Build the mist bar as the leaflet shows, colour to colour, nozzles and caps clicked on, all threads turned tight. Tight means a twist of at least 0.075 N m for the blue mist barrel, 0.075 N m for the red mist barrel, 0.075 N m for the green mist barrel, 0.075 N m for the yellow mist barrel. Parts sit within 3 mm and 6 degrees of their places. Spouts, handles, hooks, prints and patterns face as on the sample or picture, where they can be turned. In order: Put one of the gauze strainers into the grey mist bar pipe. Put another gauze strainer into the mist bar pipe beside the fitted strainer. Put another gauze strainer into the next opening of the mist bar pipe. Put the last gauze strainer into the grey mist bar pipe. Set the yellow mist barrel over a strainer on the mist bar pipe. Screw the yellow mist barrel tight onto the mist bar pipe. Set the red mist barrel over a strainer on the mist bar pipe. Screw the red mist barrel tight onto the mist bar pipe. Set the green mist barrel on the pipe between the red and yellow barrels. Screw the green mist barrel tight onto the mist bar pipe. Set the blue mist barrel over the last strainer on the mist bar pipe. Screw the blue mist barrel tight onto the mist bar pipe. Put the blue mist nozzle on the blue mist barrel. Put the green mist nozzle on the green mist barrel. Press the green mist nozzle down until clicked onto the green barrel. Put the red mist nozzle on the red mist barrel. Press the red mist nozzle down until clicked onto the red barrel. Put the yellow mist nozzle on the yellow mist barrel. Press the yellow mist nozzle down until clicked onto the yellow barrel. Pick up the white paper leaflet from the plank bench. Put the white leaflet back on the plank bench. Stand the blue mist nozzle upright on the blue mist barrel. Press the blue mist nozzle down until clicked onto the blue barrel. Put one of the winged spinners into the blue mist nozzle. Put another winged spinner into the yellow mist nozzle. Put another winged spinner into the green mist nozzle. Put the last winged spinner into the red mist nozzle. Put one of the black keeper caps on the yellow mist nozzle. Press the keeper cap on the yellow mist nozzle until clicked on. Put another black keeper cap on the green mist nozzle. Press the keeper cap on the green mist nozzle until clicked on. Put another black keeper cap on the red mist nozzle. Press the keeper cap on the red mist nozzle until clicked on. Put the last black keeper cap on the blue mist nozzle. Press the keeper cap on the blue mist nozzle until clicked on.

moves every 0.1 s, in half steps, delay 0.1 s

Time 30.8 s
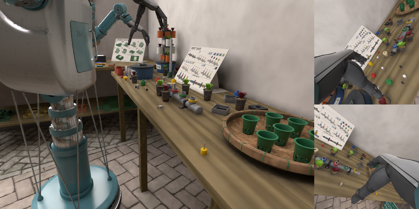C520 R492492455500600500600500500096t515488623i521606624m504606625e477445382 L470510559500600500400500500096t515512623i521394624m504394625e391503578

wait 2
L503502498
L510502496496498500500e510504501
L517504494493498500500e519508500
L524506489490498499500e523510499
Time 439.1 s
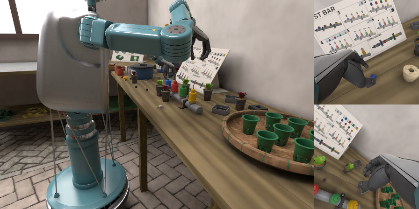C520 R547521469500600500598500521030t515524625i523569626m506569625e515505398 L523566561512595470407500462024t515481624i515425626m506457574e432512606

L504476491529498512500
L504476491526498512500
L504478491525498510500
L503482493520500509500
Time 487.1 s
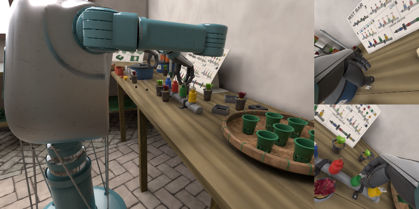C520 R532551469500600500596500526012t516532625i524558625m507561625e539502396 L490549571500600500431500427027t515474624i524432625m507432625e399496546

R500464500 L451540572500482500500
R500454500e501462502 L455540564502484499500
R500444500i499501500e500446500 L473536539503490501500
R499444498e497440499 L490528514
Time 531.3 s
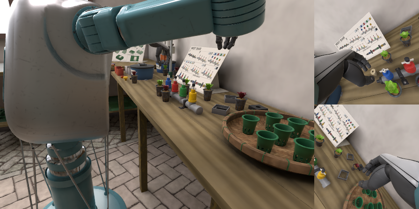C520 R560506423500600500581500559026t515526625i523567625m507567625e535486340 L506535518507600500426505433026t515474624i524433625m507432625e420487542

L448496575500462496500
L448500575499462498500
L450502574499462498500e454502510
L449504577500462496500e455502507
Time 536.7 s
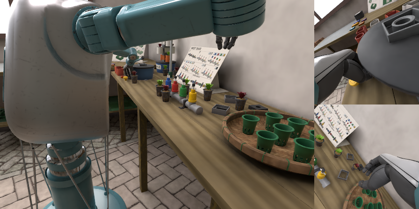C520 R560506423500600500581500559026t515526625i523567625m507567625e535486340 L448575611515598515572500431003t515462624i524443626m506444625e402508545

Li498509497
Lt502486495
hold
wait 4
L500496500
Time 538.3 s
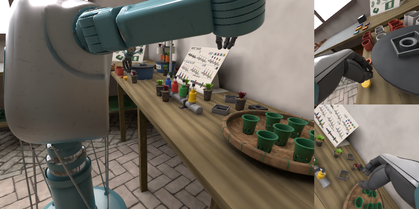C520 R560506423500600500581500559026t515526625i523567625m507567625e535486341 L446561608515598515572500431003t515462624i525443626m506445624e396501546

hold
hold
L519480474500516500500
L538462448500532500500t502489497
L545452433500538500500t502488496i497510496m500503499
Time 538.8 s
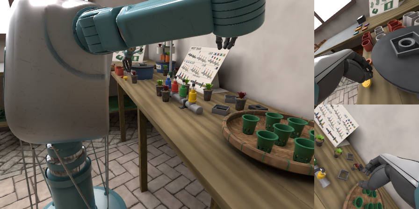C520 R560507423500600500581500559026t515526625i523567625m507567625e535486341 L449558605516598514567500425003t515462624i525443626m506445624e393499546

L549454431498538501500t502487496i497511496e483478499
L551456432498538501500t503486495m500504498
L552458429500538500500
L553460426500538500500
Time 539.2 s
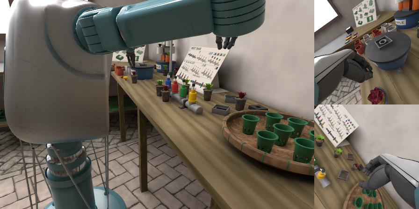C520 R560506423500600500581500559026t515526625i523567625m507567625e535486341 L458549591518598510546500411003t515462624i524443626m506445625e390496546

L553462426498538501500i497512495
L554464428498538501500
L555466427499538498500e514482500
L556470424499538498500e519480500
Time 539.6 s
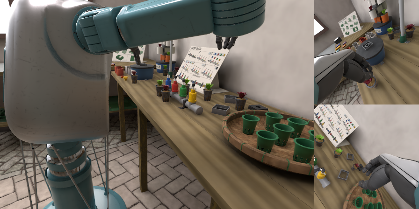C520 R560506423500600500581500559026t515526625i523567625m507567625e535486341 L471540573520598504516501401002t515462624i524444626m506445624e392493546

L556474424498538501500
L556478424498538501500
L556482424500538500500
L557484421499538498500
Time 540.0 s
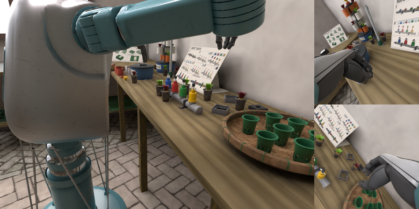C520 R560506423500600500581500559026t515526625i523567625m507567625e535486341 L483535556520598498487500401002t515462624i524444626m506445624e399491546

L557488421499538498500e538488497
L557492421500538500500e546488494
L559496422498538501500e548492493
L558500420497540499500e547496492
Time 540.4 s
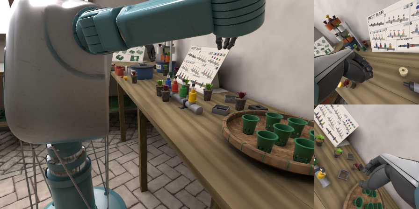C520 R560506423500600500581500559026t515526625i523567625m507567625e535486341 L496532539519598492459500409002t515462624i524444626m506445624e408489545

L557506421499538498500
L558512423500538500500
L559516422500538500500
L558520423499538498500e553508483
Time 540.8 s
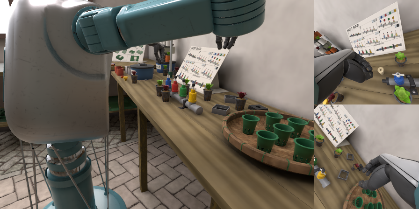C520 R560506423500600500581500559026t515526625i523567625m507567625e535486341 L508534522515598487435500424002t515462624i524444626m506445624e420490542

L552522429499536498500e552510481
L531526456500522500500e533514489
L511526484e508510497
L500516500e498506501
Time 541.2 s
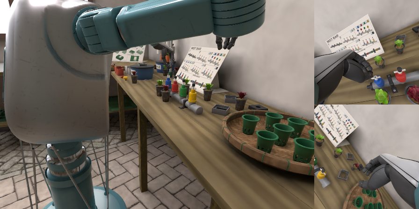C520 R560507423500600500581500559026t515526625i523567625m507567625e535486341 L517539509512598484421500439002t515462624i524444626m506445624e427492539

L498504501499500498500
hold
hold
hold
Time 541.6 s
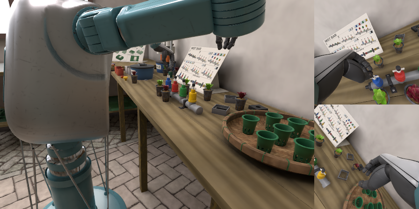C520 R560507423500600500581500559026t515526625i523567625m507567625e535486341 L517541509512598483421500439002t515462624i524444626m506445624e427492540

L500500500
L500504500502500503500
L500510500508500509500
L501512497513500513500
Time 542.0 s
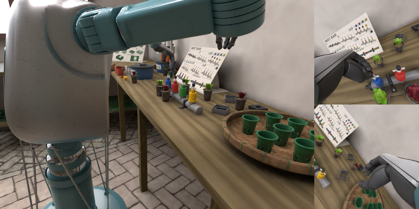C520 R560506423500600500581500559026t515526625i523567625m507567625e535486341 L517541510510599486421499439002t515462624i524444626m506445624e429492539

L501514497515500516500
L501514497510500512500
L500512500
L500510500501508502500
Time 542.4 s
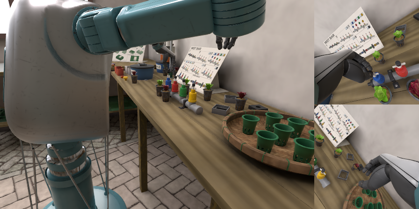C520 R560506423500600500581500559026t515526625i523567625m507567625e535486341 L516544509502600493421497439002t515462624i524444626m506445624e433491536

L498508501500524500500
L498506501500534500500
L500506500500536500500
L500504500500528500500
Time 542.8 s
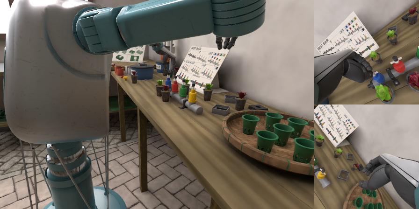C520 R560506423500600500581500559026t515526625i523567625m507567625e535486341 L516545510500600493411497454002t515462624i524444626m506445625e431492538

L500502500500514500500
hold
hold
hold
hold
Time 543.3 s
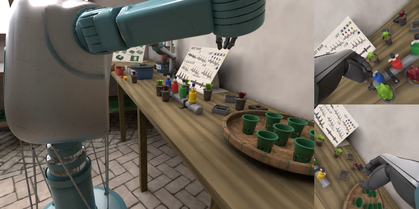C520 R560506423500600500581500559026t515526625i523567625m507567625e535486341 L516546510500600494407497463002t515462624i524444626m506445624e429493539

L497502499
hold
hold
L500504500t502490497i498509497m500503499e502494499
